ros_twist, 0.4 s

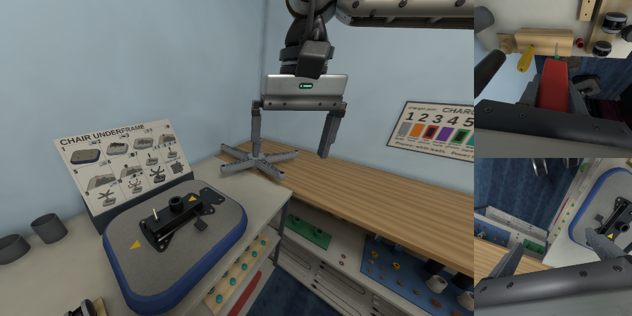R 395 -83 432, 0 0 -100, 0 100 0, 110. L 156 670 267, -22 27 -94, -78 -63 0, 42. Base. Head 2 27. Camera 131 3 549, 89 3 -46, 3 -100 0

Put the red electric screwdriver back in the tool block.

right_twist: {linear: {x: 0.000, y: 0.000, z: 0.000}, angular: {x: 0.00, y: 0.00, z: 0.00}}
right_gripper: {position: 0.110}
left_twist: {linear: {x: -0.053, y: 0.042, z: -0.029}, angular: {x: 0.01, y: -0.01, z: 0.46}}
left_gripper: {position: 0.032}
cmd_vel: {linear: {x: 0.000, y: 0.000}, angular: {z: 0.000}}
head: {pan: 0.00, tilt: 0.00}
